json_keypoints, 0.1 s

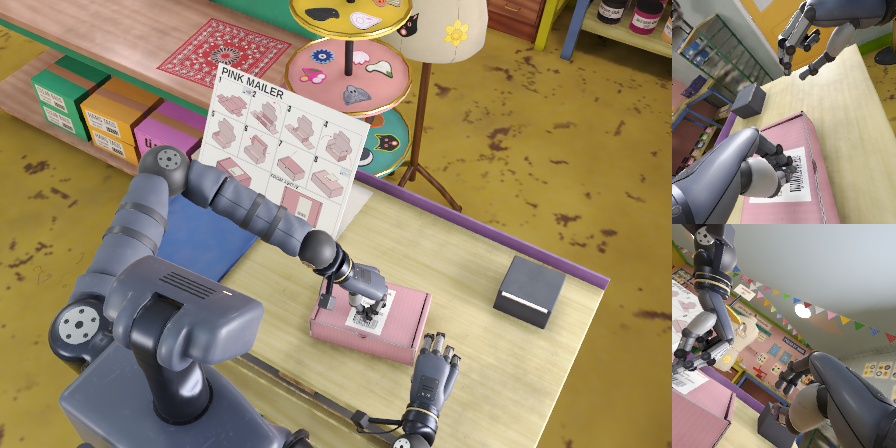R 485 -182 1001, 84 21 -50, 48 14 86, 18, tips 15 30 124, 24 63 125, 6 63 125, -10 40 66, -21 39 59. L 507 -15 948, -2 2 -100, -58 82 3, 0, tips 15 -46 123, 25 -49 125, 5 -49 124, -10 -43 55, -22 -42 50. Base. Camera -199 -405 2190, 54 35 -76, 56 -83 1
{"right": {"points": [384.6, -207.5, 1061.5, 475.9, -184.5, 984.7, 494.3, -179.3, 1017.6], "thumb": [14.8, 29.9, 124.1], "index": [24.0, 63.1, 125.0], "middle": [6.2, 62.9, 125.5], "ring": [-9.7, 40.0, 65.7], "little": [-21.0, 39.2, 59.5]}, "left": {"points": [509.1, -18.0, 1068.3, 501.1, -6.8, 948.6, 512.7, -23.1, 948.0], "thumb": [15.1, -46.1, 122.7], "index": [24.9, -48.9, 124.8], "middle": [5.5, -49.3, 123.9], "ring": [-10.0, -42.9, 55.1], "little": [-22.4, -41.6, 50.3]}, "base": [0.0, 0.0, 0.000]}

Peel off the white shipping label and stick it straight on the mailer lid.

{"right": {"points": [384.9, -207.4, 1061.4, 476.2, -184.5, 984.5, 494.6, -179.2, 1017.4], "thumb": [15.0, 29.9, 124.0], "index": [24.0, 62.5, 125.0], "middle": [6.2, 62.8, 125.5], "ring": [-9.8, 39.9, 65.7], "little": [-21.6, 39.2, 59.8]}, "left": {"points": [505.0, -18.8, 1057.4, 496.9, -7.6, 937.8, 508.5, -23.9, 937.2], "thumb": [17.1, -63.0, 114.9], "index": [21.0, -40.4, 121.0], "middle": [5.4, -41.8, 119.7], "ring": [-10.1, -42.9, 55.1], "little": [-21.8, -42.3, 50.0]}}
